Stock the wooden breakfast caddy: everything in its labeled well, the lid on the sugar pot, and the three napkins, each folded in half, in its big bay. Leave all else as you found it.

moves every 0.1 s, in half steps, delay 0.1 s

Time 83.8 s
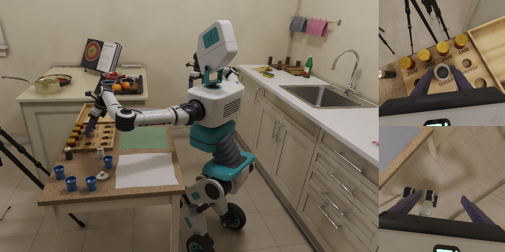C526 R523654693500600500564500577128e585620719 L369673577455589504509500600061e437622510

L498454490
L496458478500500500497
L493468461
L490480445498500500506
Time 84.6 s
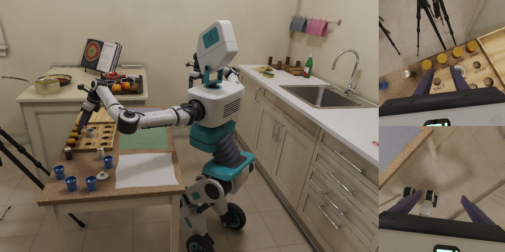C526 R523654693500600500564500577128e585620719 L365660560455589504508500600053e442622503

L484498418
L484498418500498500500
L486498419
L487500423498498500496
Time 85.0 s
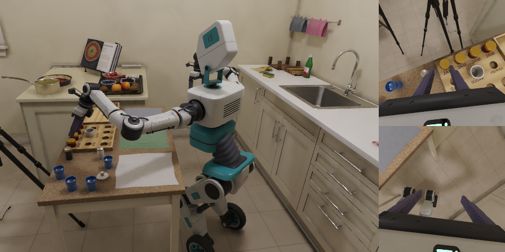C526 R523654693500600500564500577128e585620719 L362659542455589504507499600050e448625496

L489504437
L492508453500498500500
L495510472500498500500
L498508488
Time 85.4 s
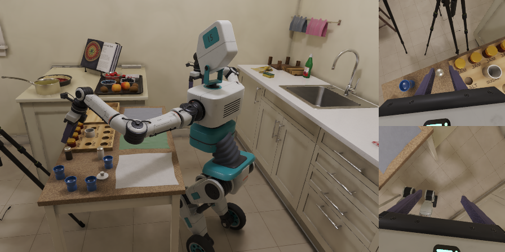C526 R523654693500600500564500577128e585620719 L360660528455589503506500600046e451627492

L499504496
L500502500
hold
hold
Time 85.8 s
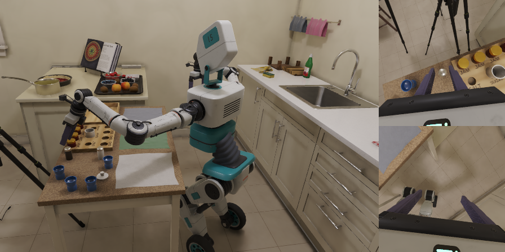C526 R523654693500600500564500577128e585620719 L359661526455589503506500600046e452627491

L500504500
L500508500
L500514500
L500518500
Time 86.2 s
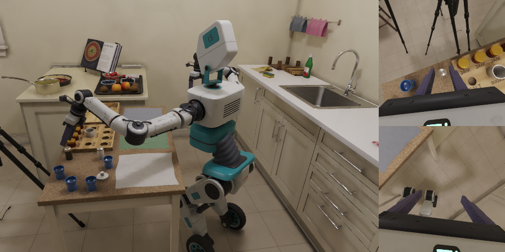C526 R523654693500600500564500577128e585620719 L359663526455589503506500600046e452627491

L500524498
L500528498
L500528500
L500526500
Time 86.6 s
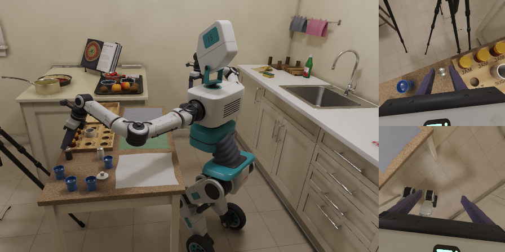C526 R523654693500600500564500577128e585620719 L359668526455589503506500600046e453628490

L500526500
L502526500
L500522500
L500518500
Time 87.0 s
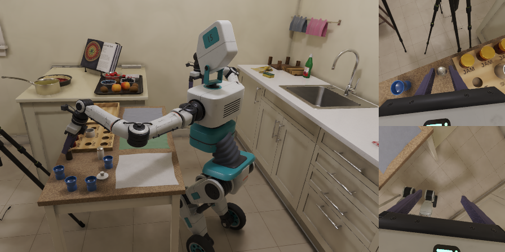C526 R523654693500600500564500577128e585620719 L359674526455589503506500600046e454629489

L500514500
L500508500
hold
L500500500
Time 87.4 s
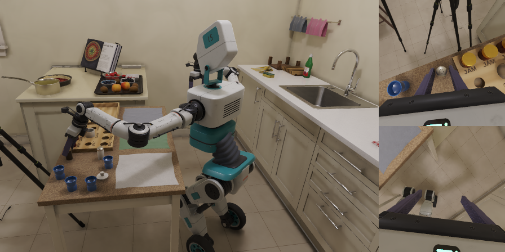C526 R523654693500600500564500577128e585620719 L359676526455589503506500600046e455629489

hold
hold
L500500500500500500496
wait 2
L500500500500500500496
hold
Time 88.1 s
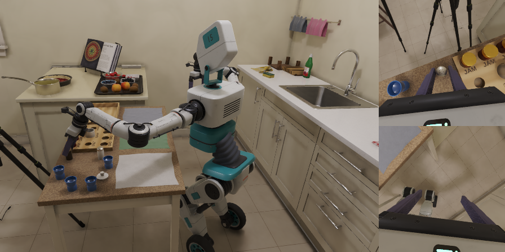C526 R523654693500600500564500577128e585620719 L359676526455589503506500600038e455629489

L500500500500500500496
hold
L500500500500500500496
hold
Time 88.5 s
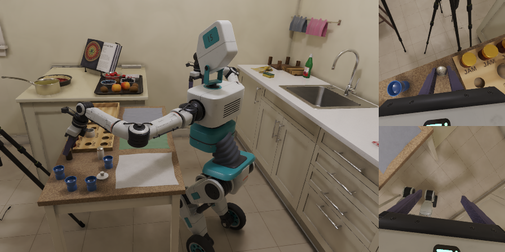C526 R523654693500600500564500577128e585620719 L359676526455589503506500600032e455629489

L500500500500500500496
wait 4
L500496500
L500490500
L500480502
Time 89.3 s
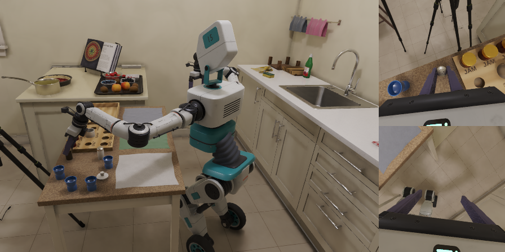C526 R523654693500600500564500577128e585620719 L359676526455589503506500600031e455629489

L500472500
L500460500
L500450502
L500446510
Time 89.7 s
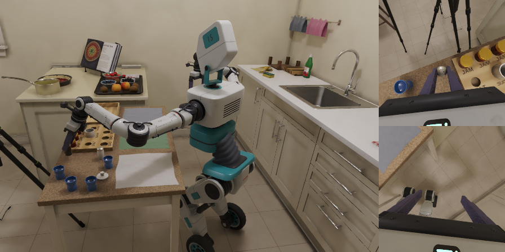C526 R523654693500600500564500577128e585620719 L359669526455589503506500600031e454628490

L501450520500502500500
L503462538500504500500
L504476558500504500500
L505490578498506500500
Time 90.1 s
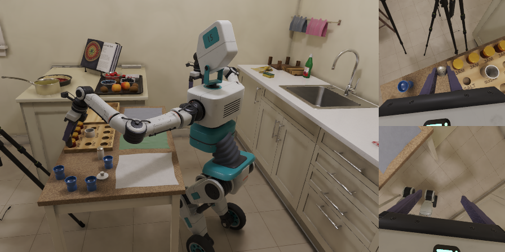C526 R523654693500600500564500577128e585620719 L360659532455589504508499600031e451627493

L508498590498508500500
L508498594500508500500
L508500594502508500500
L508500594502508500500
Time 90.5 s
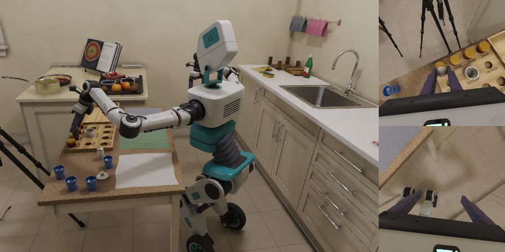C526 R523654693500600500564500577128e585620719 L361658552455589505513501599031e444624500

L508500592502508500500e471482544
L508500592500508500500
L506498592500508500500
L508500594500508500500
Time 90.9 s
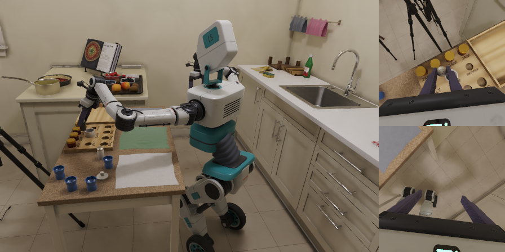C526 R523654693500600500564500577128e585620719 L363658573456589508519500598031e438621509

L508500592502508500500
L507502588500506502500
L506506580500506502500
L505516562500506500500
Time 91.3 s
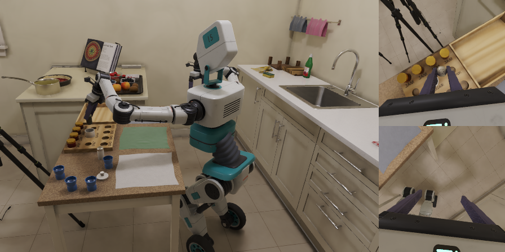C526 R523654693500600500564500577128e585620719 L365659593456589511524500597031e432619522

L503528542502504500500
L502534524
L502534510
L500526502
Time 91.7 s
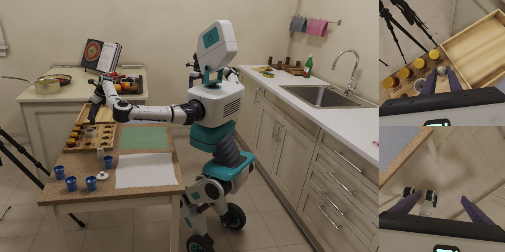C526 R523654693500600500564500577128e585620719 L365665601456589512526500597031e430620528

L500516498
L500508500
L500502500
hold
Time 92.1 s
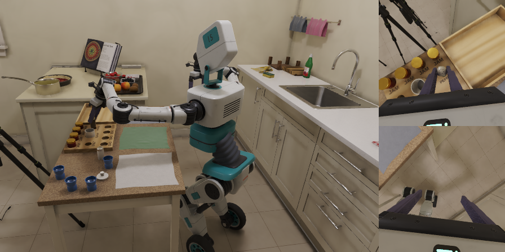C526 R523654693500600500564500577128e585620719 L365668601456589512526500596031e430622528

hold
L500500498
L500502498
L502506500
L502508500
L500512498e500496500
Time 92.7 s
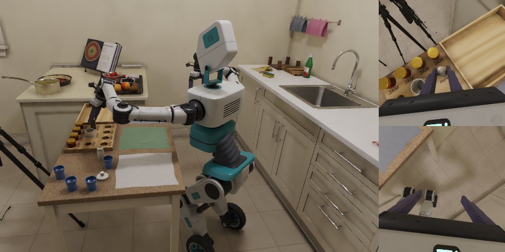C526 R523654693500600500564500577128e585620719 L366669601456589512526500596031e430622528

L500514498
L500512500
L500514500
L500514500
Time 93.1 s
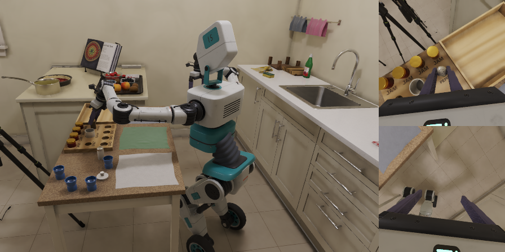C526 R523654693500600500564500577128e585620719 L365671601456589512526500597031e430622527

L500512500
L500508500
hold
hold
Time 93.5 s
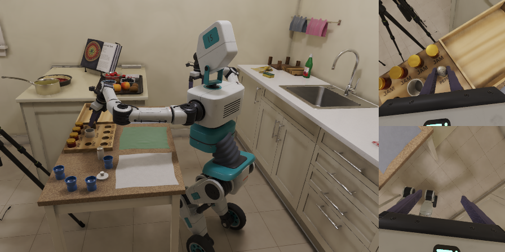C526 R523654693500600500564500577128e585620719 L365674601456589512526500597031e430623527

L500500502
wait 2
L500500500500500500514
L500500500500500500512
hold
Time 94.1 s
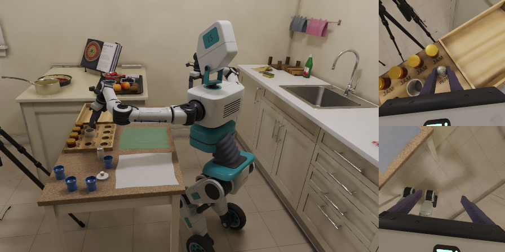C526 R523654693500600500564500577128e585620719 L365674601456589512526500597031e430623527

hold
hold
hold
hold
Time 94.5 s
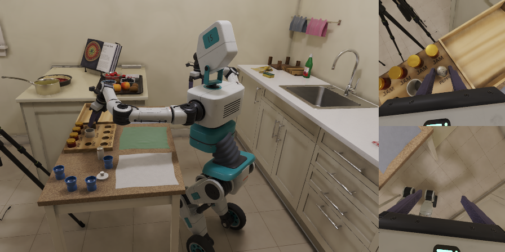C526 R523654693500600500564500577128e585620719 L365674601456589512526500597043e430623527

hold
L500496500
L500490500
L500478500
L500470500
L502460498
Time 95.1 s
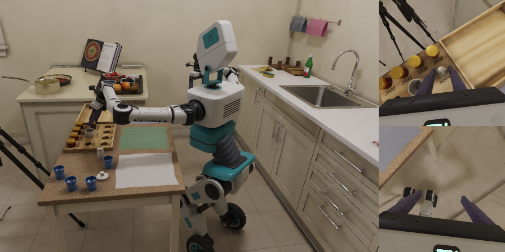C526 R523654693500600500564500577128e585620719 L365672601456589512526500597043e430622527

L503454495
L507456484500498500500
L513464469500496498500
L520476450500494498500
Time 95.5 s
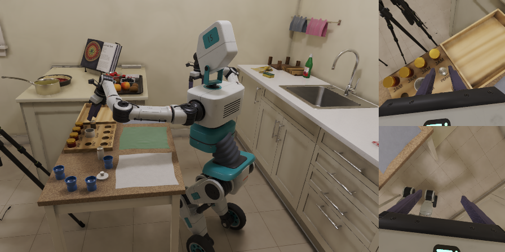C526 R523654693500600500564500577128e585620719 L366663599456589512526500597043e431620527

L529488436500492498504
L534494425499490496500
L537498421499490496500
L539502418499490496500
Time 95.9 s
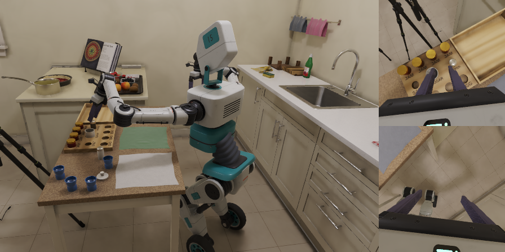C526 R523654693500600500564500577128e585620719 L372659586457590509520499598045e435620516

L537502419499490494500
L537500419499490494500
L537500419499490496500
L538500416499490496500
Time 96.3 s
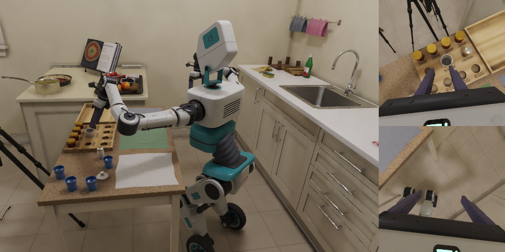C526 R523654693500600500564500577128e585620719 L380659568459591506513499599047e443624502

L539500418497488496503
L537500419497488496500
L537500419499490496500
L537502421499490496500
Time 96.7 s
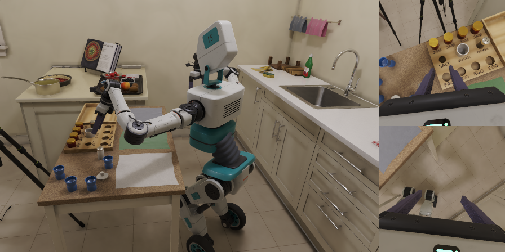C526 R523654693500600500564500577128e585620719 L389659549460592502504499600047e453628490

L534504425499490496503
L528508438497492496503e541524477
L520510454498494498503e529520483
L511510472500496498496
